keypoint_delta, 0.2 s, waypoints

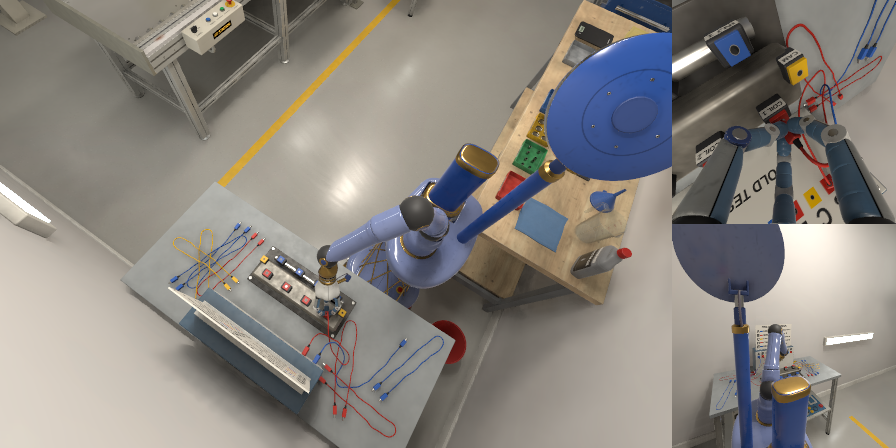R 55 1190 141, 3 81 -59, 5 -59 -81, 4, tips 0 -4 143, 11 6 146, -13 7 145. Base. Camera 1315, 7 92 38, 100 -7 0

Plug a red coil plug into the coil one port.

R500510499500503504500498496t500508495i473491482m528491482 B500500500
